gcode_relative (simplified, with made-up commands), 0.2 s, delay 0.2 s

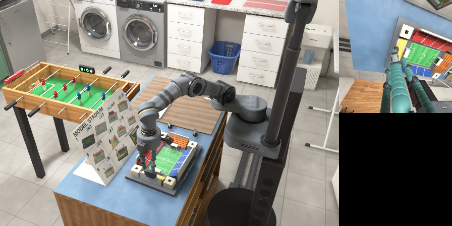R 404 469 126, 1 0 -100, 84 -54 1, 36. Base. Camera -68 1370 1173, 31 -74 -60, -92 -39 1

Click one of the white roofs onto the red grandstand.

G91 G1 X13.9 Y-45.0 Z-1.5 A0.0 B0.2 C-1.9 S42.6
